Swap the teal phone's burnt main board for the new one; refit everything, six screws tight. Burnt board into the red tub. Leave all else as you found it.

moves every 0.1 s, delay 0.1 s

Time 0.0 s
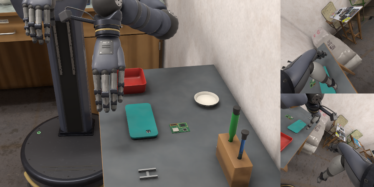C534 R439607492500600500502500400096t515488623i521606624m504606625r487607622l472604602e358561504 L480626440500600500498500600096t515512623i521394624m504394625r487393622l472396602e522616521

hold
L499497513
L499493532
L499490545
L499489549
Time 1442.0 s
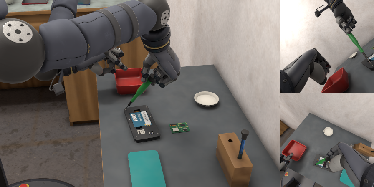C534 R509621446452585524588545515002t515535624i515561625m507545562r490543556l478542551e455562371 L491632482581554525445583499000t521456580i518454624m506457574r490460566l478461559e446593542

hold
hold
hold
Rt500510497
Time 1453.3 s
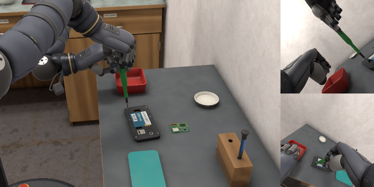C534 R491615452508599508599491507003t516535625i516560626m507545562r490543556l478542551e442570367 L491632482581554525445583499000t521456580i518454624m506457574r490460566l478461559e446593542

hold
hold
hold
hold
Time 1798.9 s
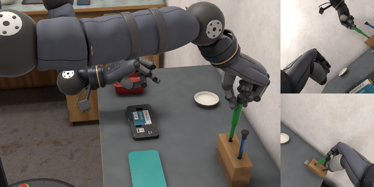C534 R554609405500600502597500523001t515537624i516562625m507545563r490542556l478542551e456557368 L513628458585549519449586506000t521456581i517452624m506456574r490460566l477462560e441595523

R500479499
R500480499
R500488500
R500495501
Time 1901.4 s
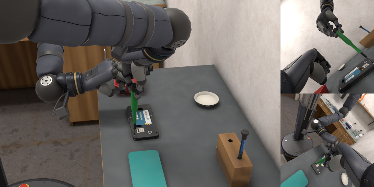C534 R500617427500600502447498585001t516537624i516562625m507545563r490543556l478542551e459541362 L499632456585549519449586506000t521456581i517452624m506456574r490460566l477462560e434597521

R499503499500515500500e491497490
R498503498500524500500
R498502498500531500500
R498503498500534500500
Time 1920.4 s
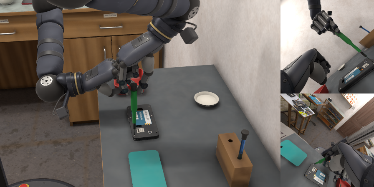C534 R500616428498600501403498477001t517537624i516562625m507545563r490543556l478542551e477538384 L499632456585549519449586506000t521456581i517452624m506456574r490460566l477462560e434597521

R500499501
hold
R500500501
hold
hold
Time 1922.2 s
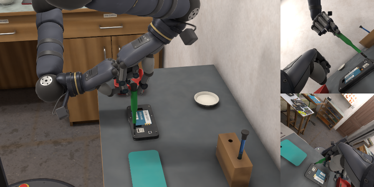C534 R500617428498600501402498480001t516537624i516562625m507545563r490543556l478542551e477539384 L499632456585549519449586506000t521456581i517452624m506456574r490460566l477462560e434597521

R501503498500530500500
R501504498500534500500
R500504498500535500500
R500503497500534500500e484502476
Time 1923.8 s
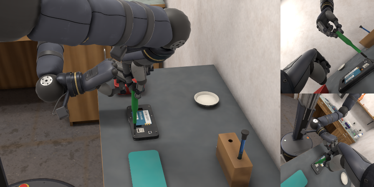C534 R500617427501600503450498587001t515537624i516562625m507545563r490543556l478542551e459540361 L499632456585549519449586506000t521456581i517452624m506456574r490460566l477462560e434597521

R498504498500530500500
R498503498500533500500
R498503499500534500500e481492484
R498504499500535500500
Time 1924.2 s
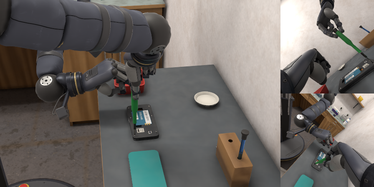C534 R500617427502600502488498599001t516537624i516562625m507545563r490543556l478542551e451538354 L499632456585549519449586506000t521456581i517452624m506456574r490460566l477462560e434597521

R499504499500534500500
R498504499500532500500
R497504500500529501500e486505493
R498504500500525501500e483516494
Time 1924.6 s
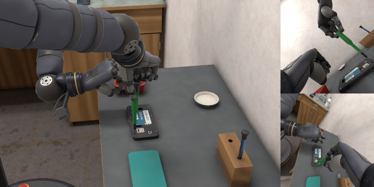C534 R499617426503600501537498593001t516537624i516562625m507545563r490543556l478542551e445534349 L499632456585549519449586506000t521456581i517452624m506456574r490460566l477462560e434597521

R499504500500521500500e484518496
R499503499500515500500e490511498
R499503499500507500500
hold
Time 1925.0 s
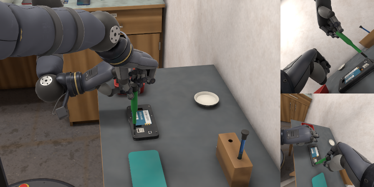C534 R499617427502600501563498578001t516537624i516562625m507545563r490543556l478542551e440539347 L499632456585549519449586506000t521456581i517452624m506456574r490460566l477462560e434597521

hold
R500504500500501500500
R499504500500507500500
R498504500500514501500
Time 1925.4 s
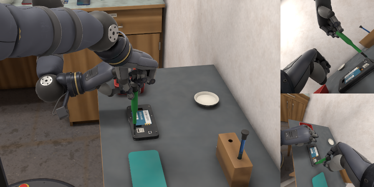C534 R499617427503600501565497576001t515537624i516562625m507545563r490543556l478542551e439541347 L499632456585549519449586506000t521456581i517452624m506456574r490460566l477462560e434597521

R498504500499523501500
R498504500499530501500
R499504500500534500500
R499503500500535500500
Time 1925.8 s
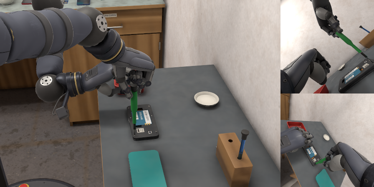C534 R498617427502600500588498548001t515537624i516562625m507545563r490543556l478542551e435549349 L499632456585549519449586506000t521456581i517452624m506456574r490460566l477462560e434597521

R499503500500535500500
R500504501499535500500e509525519
R500504502499534500500
R499503501499533500500
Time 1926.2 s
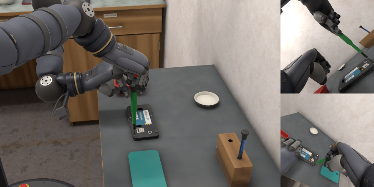C534 R498617427502600499600498506001t515537624i516562625m507545563r490543556l478542551e437557354 L499632456585549519449586506000t521456581i517452624m506456574r490460566l477462560e434597521

R499503501500528501500
R499503500500520501500
R499503500499511500500
hold
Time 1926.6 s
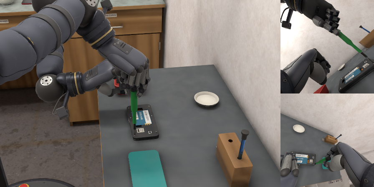C534 R498617427502600498594498465001t515537624i516562625m507545563r490543556l478542551e441566363 L499632456585549519449586506000t521456581i517452624m506456574r490460566l477462560e434597521

hold
hold
R500502500
R500500500
R500498500
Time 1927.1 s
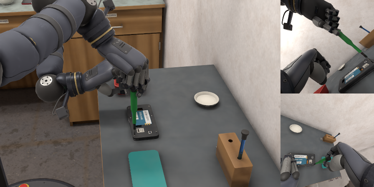C534 R498617427502600497593497464001t515537624i516562625m507545563r490543556l478542551e441566363 L499632456585549519449586506000t521456581i517452624m506456574r490460566l477462560e434597521

R500496500500498501500
R500496500500489500500
R500498500500476500500e494480480
R500500499500461500500
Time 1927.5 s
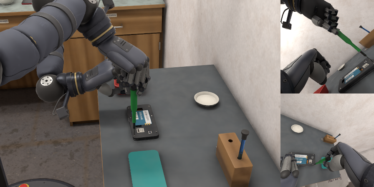C534 R498616427501600497595498470001t515537624i516562625m507545563r490543556l478542551e441565362 L499632456585549519449586506000t521456581i517452624m506456574r490460566l477462560e434597521

R500500498501451500500
R500500498501449500500
R500499498501452500500
R501499500501458500500e506467489
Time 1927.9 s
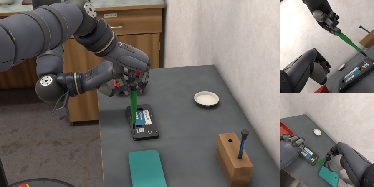C534 R498616427502600498591499542001t515537624i516562625m507545563r490543556l478542551e435548349 L499632456585549519449586506000t521456581i517452624m506456574r490460566l477462560e434597521

R502499500501464500500
R502499500500469500500
R501499499500471500500
R501500499500470500500e517483504
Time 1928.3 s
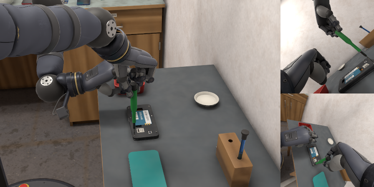C534 R499616427502600500562499578001t515537624i516562625m507545563r490543556l478542551e439539347 L499632456585549519449586506000t521456581i517452624m506456574r490460566l477462560e434597521

R501500499501470500500
R501499501501470500500
R501499501500469501500e515503510
R501500501500460500500
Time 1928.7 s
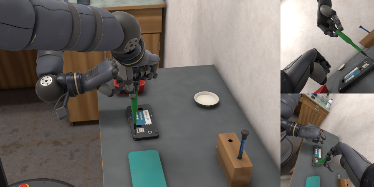C534 R499616426502600501524498597001t515537624i516562625m507545563r490543556l478542551e445536349 L499632456585549519449586506000t521456581i517452624m506456574r490460566l477462560e434597521

R501500502500450500500
R501500503501445500500e536508532
R502499502500443500500
R501499502499443500500
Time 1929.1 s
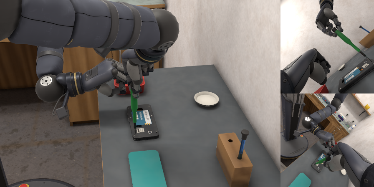C534 R500616427501600503448498585001t515537624i516562625m507545563r490543556l478542551e461539363 L499632456585549519449586506000t521456581i517452624m506456574r490460566l477462560e434597521

R500500502499443500500e534500541
R500500502499443500500
R500500501499445500500e526495538
R500500501499454500500
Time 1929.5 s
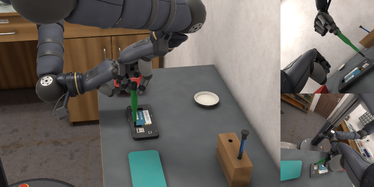C534 R500616428499600503402498519001t515537624i516562625m507545563r490543556l478542551e474539379 L499632456585549519449586506000t521456581i517452624m506456574r490460566l477462560e434597521

R500500500499466500500
R500501500499481500500
hold
R500502499
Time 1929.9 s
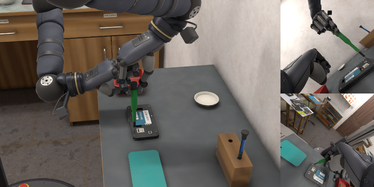C534 R500616428497600502403498477001t515537624i516562625m507545563r490543556l478542551e477538384 L499632456585549519449586506000t521456581i517452624m506456574r490460566l477462560e434597521

hold
hold
hold
hold
R500501500
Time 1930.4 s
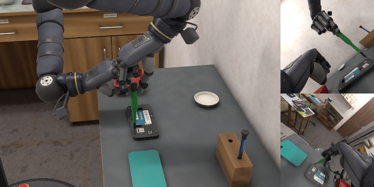C534 R500616428497600501403498477001t515537624i516562625m507545563r490543556l478542551e477538384 L499632456585549519449586506000t521456581i517452624m506456574r490460566l477462560e434597521

hold
R500500500500499500500
hold
hold
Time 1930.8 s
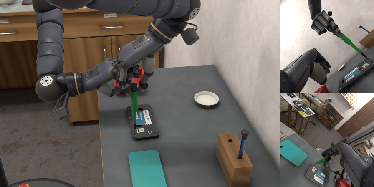C534 R500617428497600501403498476001t515537624i516562625m507545563r490543556l478542551e477538384 L499632456585549519449586506000t521456581i517452624m506456574r490460566l477462560e434597521

hold
R499500500
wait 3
R500501500
R500502500
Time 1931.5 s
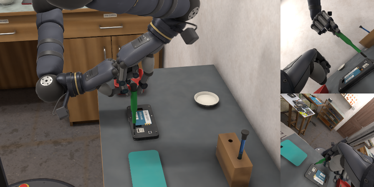C534 R500617428497600501403498476001t515537624i516562625m507545563r490543556l478542551e477538384 L499632456585549519449586506000t521456581i517452624m506456574r490460566l477462560e434597521

R500502500
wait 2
R500502500
R500503500
hold
R500503501500501500500
